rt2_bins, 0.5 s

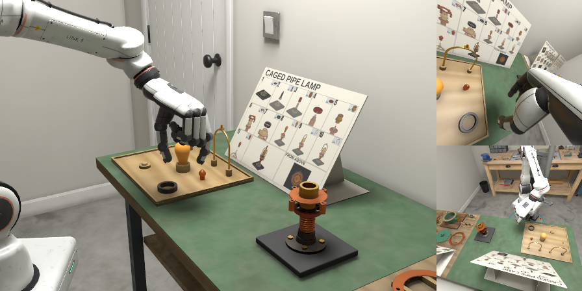R 451 240 126, -2 -14 -99, 97 -24 1, 38, tips 22 25 177, 21 107 178, 9 62 105, -14 57 94, -30 55 85. Camera 477 -853 554, 5 94 -35, 100 -6 -1

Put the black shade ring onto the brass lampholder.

0 90 163 84 152 121 101 183 128 128 128 128 128 128 128 128 128 128 128 128 128 128 128
